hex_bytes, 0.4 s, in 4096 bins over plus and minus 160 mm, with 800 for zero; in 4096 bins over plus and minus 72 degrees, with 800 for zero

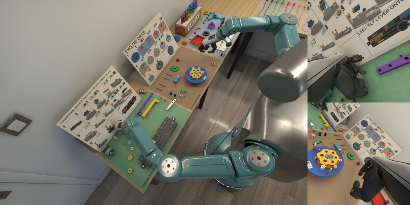R 244 791 775, 0 100 0, -96 0 28, 10, tips 18 29 106, 18 65 108, 7 43 74. L -300 915 315, 0 100 0, 96 0 -27, 14, tips 17 -26 106, 17 -68 108, 6 -43 74. Base. Camera 916, -11 87 47, 99 13 0

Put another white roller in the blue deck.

800800800800800800E4E8008008008008008008008008007FF7FF807800800800ECE8017BB7FF7FF841800800800800800800800
